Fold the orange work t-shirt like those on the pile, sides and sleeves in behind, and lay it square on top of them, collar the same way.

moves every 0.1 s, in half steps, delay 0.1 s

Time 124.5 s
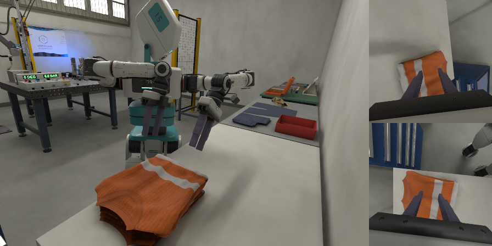C519 R468573431482595475554531578051e406513462 L515571406468582453453443432051e578519498

R480480463 L483476469e476488474
R484484471 L487482476e482492481
R490488480 L490488484e487492488
R496494489 L494494491
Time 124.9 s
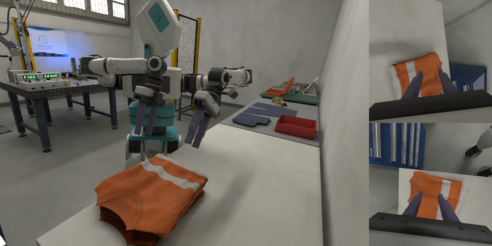C519 R464569424482595475554531578051e404512462 L511566400468582453453443432051e573516494

hold
hold
hold
R494504499500500500497 L501504496
R485508497500500500496 L501508487500500500497
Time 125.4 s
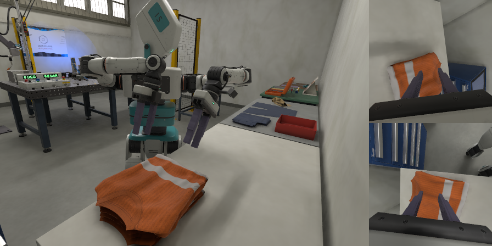C519 R464568423482595475554531578051e404512462 L511566399468582453453443433051e573516493

R476512495502500500500 L500514480500500498500
R472516494502500500497 L499518474
R465520491502500502500 L502522469499500496500
R459524490502500502497 L500526463499500496494
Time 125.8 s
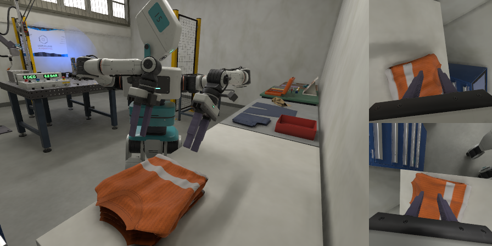C519 R458571422482595475554530578044e398513461 L511569394469583453452444433048e570518489

R453528489504500501500 L501534457499500496500
R449534488504500501496 L501538455499500494496
R449536488504500501500 L501540455499498494500
R450536488504500501496 L501540455501498494496
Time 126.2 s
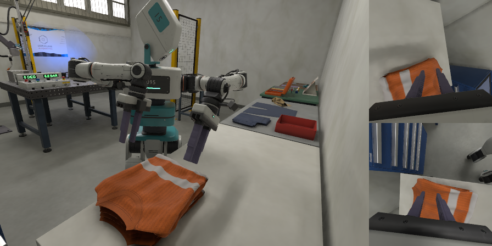C519 R448578419481596478554529579037e389517460 L511577385472584453450445433038e563522483

R455536489 L501542457501500494500
R457540489504500501497 L500542461499500494497e464516473
R461540490 L501544465499498494500e464516475
R467538490504500501496 L499544467499498494496e465520477
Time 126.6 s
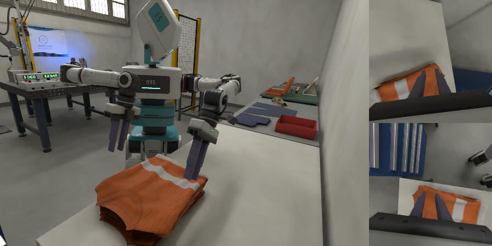C519 R438586416481596481553527580030e381522461 L511586376476585453448448432031e554526476

R472540492 L500546471499500494500e467524480
R474540491502502502497 L501544473499500494497e468526482
R478540492504500501500 L499544476e468528482
R484540491 L498544480499500496500e468522484
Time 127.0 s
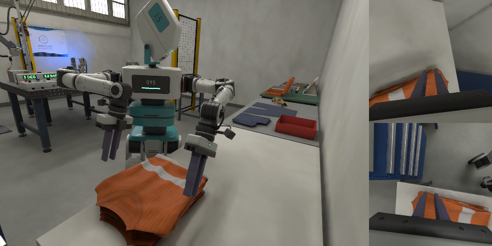C519 R431595415480597484554525581023e378526461 L511596369479586453446450432024e547532472

R486542493 L499546484e473526487
R489542494 L499546484
R491544494 L499548486
R491542494500500502497 L497546486500498500497
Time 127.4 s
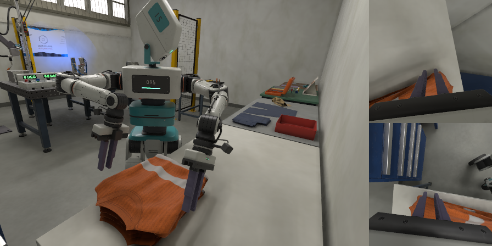C519 R429605413480597485553524581023e377531460 L511607366480586453445451432024e540538469

R493538495 L500542490
R497534496 L498538492
R498528498 L499532494
R498522500 L500526498
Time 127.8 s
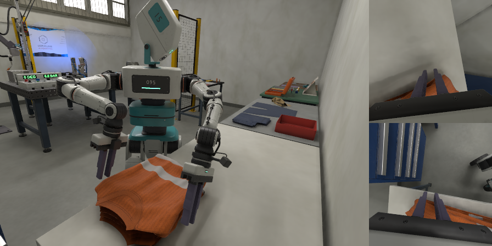C519 R427613412479597485553524581020e378535460 L510616364481586453446451432021e534544468

R498516500 L500518498
R500512500 L500514498
hold
R500502500
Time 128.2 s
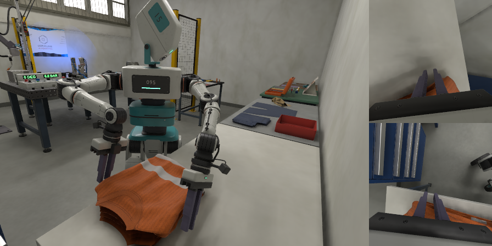C519 R427616412479597485553524581020e378536460 L510620363481586453446451432021e532547468

hold
L502500500
hold
R502500498 L498500502
L496500503
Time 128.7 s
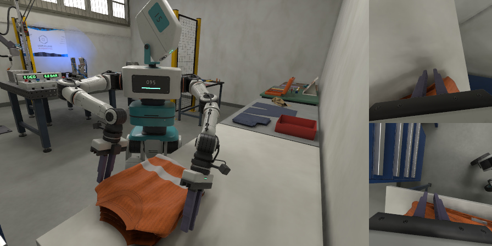C519 R427616412479597485553524581020e378536460 L510620363481586453446451432021e533546468

R506500499 L496500503
R507500496 L493500504
R507500496 L491500506
R509500496 L489500506
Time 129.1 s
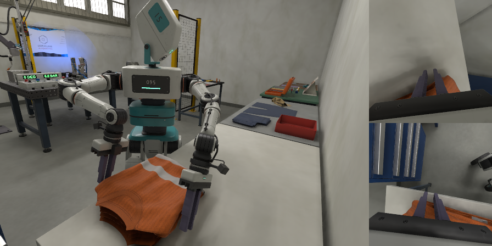C519 R428616411479597485553524581020e379536460 L509620364481586453446451432021e534546468

R509500494 L489498506
R509500494 L489500508
R509500494 L489500508
R509498494 L489500506
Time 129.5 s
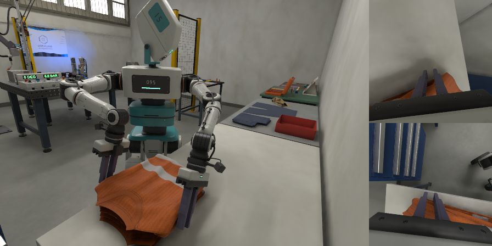C519 R430616410479597485553524581020e382537459 L507620366481586453446451432021e537545469

R509498494 L489500506
R509500494500500498497 L489500506
R509500494500500498496 L489498508e506486501
R511500494500500500509 L489498508
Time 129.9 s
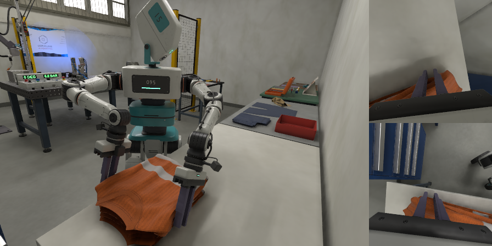C519 R432616409480597485553524581020e384537459 L504620367481586453446451432021e538543469

R511498494 L489496506
R509498494 L489498506
R507498494 L491496506
R505498495 L493496506
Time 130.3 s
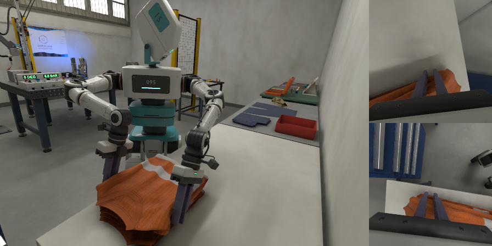C519 R434616408479597485553524581019e387537459 L502619368481586453446451432021e539542469

R504498497 L495498503
L495498503
R502500498
L496500501
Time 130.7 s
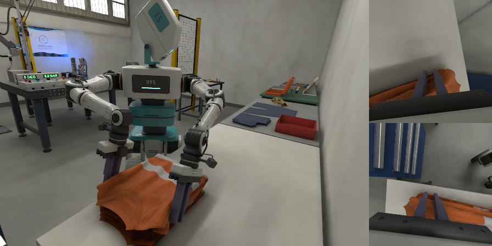C519 R435616407479597485553524581019e387537458 L502618369481586453446451432021e539541469

R502500500
hold
hold
hold
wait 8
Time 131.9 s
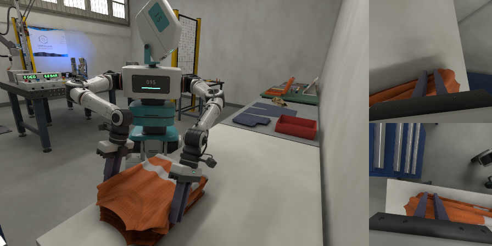C519 R435615407479597485553524581019e387537458 L501618369481586453446451432021e539541469

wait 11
R498500500 L502500500
R496500503 L505498497
R493498506 L509496496
R489496506 L511496496
R487492507 L515494493
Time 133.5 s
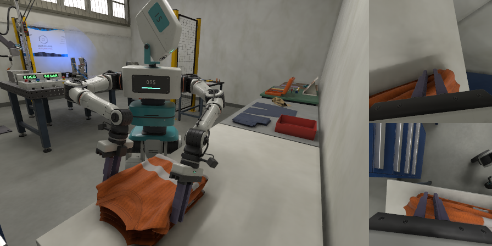C519 R433615408479597485553524581019e385536459 L503617368481586453446451432021e539541469

R488490509 L517490492
R488486511 L517486494
R490484510500500500506 L518482496500500500505
R493478508 L513478501
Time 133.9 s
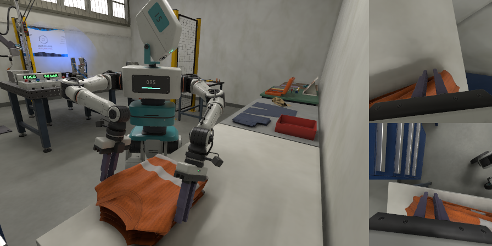C519 R431612410479597484553524581019e381535459 L506615367481586453446451432021e540541469

R497472507500500500513 L509472504500500500512
R502464510 L508464509
R504458511500500500508 L511456512500500500508
R506452511 L511452514
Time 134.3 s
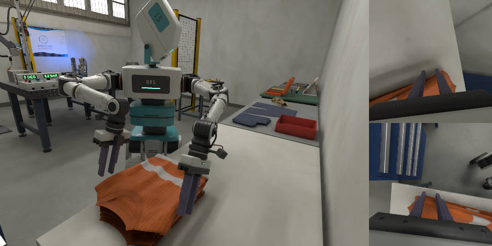C519 R431604412480597484553525581040e380531460 L509607369481586453446451432041e545536471

R507448513500500502508 L512448516500500500508e527460513
R509446514 L512448518e528460515
R510448516502500500511 L512448518500500500512
R511450514 L510450518502500502500
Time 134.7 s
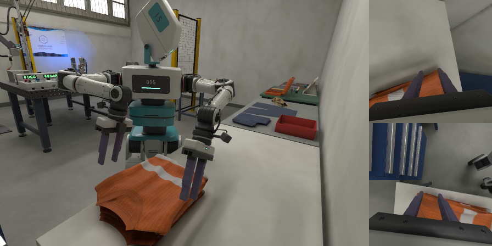C519 R433593415479597484553525581059e380525460 L511595373481586453446450432061e551528474

R513454514500502498514 L510454520503502504513
R517456513497500496500 L507456525503502504500
R523456512497500496513 L506456527503500504513
R528456508 L500456531503500505500
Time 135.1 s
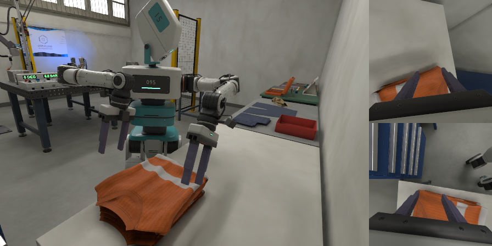C519 R437582418481597483554525581086e381520461 L513585378479586454447450431087e557523478

R536456507500500498513 L499456533503500505513
R542456506497500496500 L498458537503500505500e523470522
R542458506497500496511 L496456540505500505511e521470524
R542460504499500496500 L494458540e521480522
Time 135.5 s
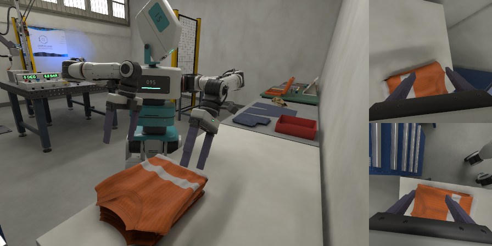C519 R445573419483597482554525580110e388515461 L512575386475586456449450430111e562518483

R543464501499500496509 L494464538503500504509e521486520
R541468502 L495470534503500504500
R537472502498500498506 L494472532503500504506
R531476502 L496476527503500504500
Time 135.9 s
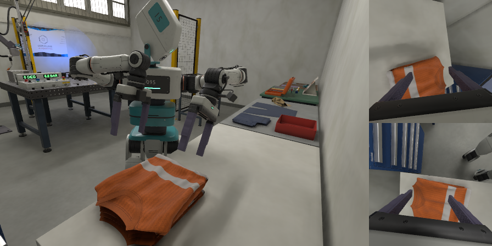C519 R454565420485597481555524580125e396512462 L511568394473587458450450429126e567515487

R525480501498500498500 L496480521
R518486500 L495488517
R514492499 L497490513
R508496500
